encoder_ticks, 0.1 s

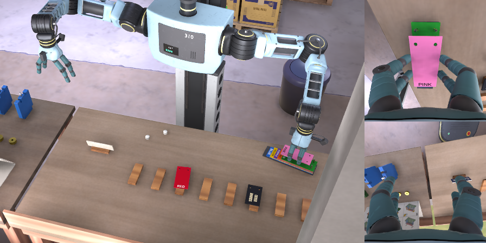R joints 153 84 -135 109 -79 105 114, 388 -413 265, 0 0 -100, 0 100 0, 112, tips 19 -66 131, 19 66 131, -19 66 131, -19 -66 131. L joints 101 124 -113 115 -101 80 -12, 236 538 54, 0 0 -100, 100 -9 0, 51, tips 19 34 131, 19 -34 131, -19 -34 131, -19 34 131. Torso joints 701. Base. Camera 1420 551 1352, -64 -27 -72, -39 92 0
3789,3009,512,3291,1148,3244,3345,112,19,-66,131,19,66,131,-19,66,131,-19,-66,131,3193,3458,761,3360,894,2958,1913,51,19,34,131,19,-34,131,-19,-34,131,-19,34,131,701,0,0,2048

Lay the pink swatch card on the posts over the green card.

3789,3009,512,3291,1148,3244,3345,112,19,-66,131,19,66,131,-19,66,131,-19,-66,131,3194,3453,761,3343,898,2956,1902,36,19,32,131,19,-31,131,-19,-31,131,-19,31,131,701,0,0,2048
